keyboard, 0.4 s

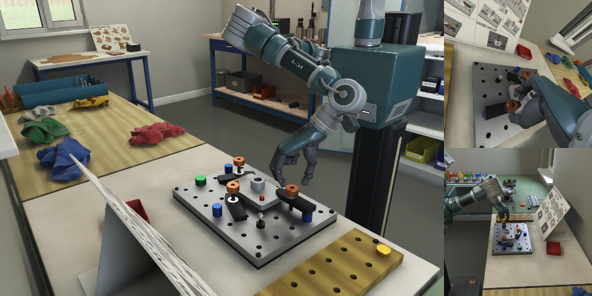R 153 399 687, -1 100 -1, -100 -1 6, 35, tips 15 22 125, 24 71 126, 6 71 126, -10 40 66, -22 39 59. Base. Camera 484, -2 41 91, 100 4 0

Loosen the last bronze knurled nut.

> a1 f16 s1 z5 thumb 0 -2 0 index 0 2 0 middle 0 2 0
